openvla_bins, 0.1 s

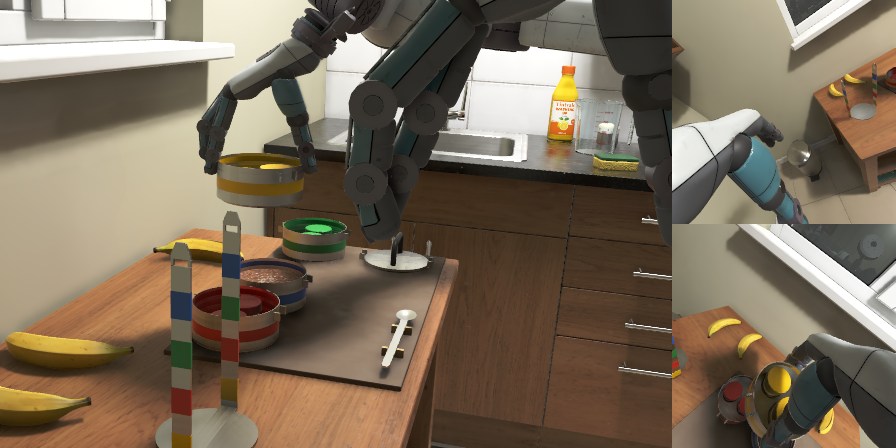R -104 -87 1046, 0 97 26, -100 -1 2, 113, tips 21 -8 153, 30 125 155, 6 125 155. L 94 -9 366, -5 96 26, 99 7 -9, 119, tips 22 14 152, 30 -130 154, 6 -130 154. Base. Camera 447, 5 -96 -26

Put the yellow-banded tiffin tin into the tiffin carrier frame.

124 124 106 127 143 133 211 128 128 128 128 128 128 128 128 128 128 128 128 128 128 128 255 128 128 128 128 128 128 128 128 128 128 128 128
